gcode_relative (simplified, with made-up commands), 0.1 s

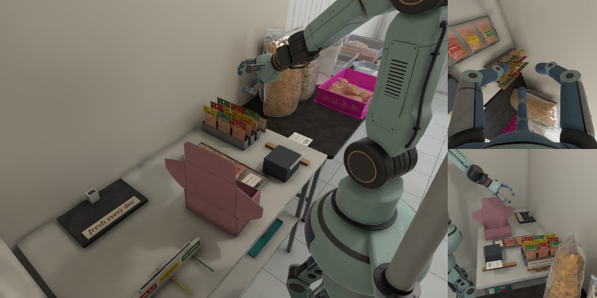R 380 -313 393, 66 -38 -65, 7 -83 56, 52, tips 0 -34 147, 29 17 147, -29 17 147. Base. Camera 213 615 837, 20 -76 -62, -96 -27 1

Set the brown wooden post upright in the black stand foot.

G91 G1 X-8.7 Y0.5 Z-9.7 A1.5 B0.9 C-3.5 S51.8
